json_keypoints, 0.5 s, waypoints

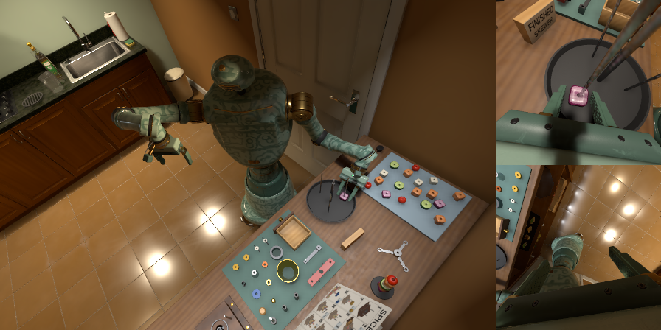R 365 -240 1241, 0 0 -100, 0 -100 0, 110. L 302 441 889, 59 -37 -71, -53 -85 0, 46. Base. Camera 893 273 1980, -55 -23 -80, -14 97 -19
{"right": {"points": [365.4, -240.1, 1360.7, 364.9, -175.0, 1240.7, 364.8, -305.0, 1240.6]}, "left": {"points": [230.5, 486.1, 974.1, 284.1, 413.3, 888.5, 319.5, 469.5, 888.6]}, "base": [0.0, 0.0, 0.000]}

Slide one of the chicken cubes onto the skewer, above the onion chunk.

{"right": {"points": [365.3, -240.0, 1360.8, 364.8, -174.9, 1240.9, 364.7, -304.9, 1240.8]}, "left": {"points": [196.9, 497.4, 1023.9, 259.9, 435.6, 936.2, 285.1, 497.0, 936.1]}}
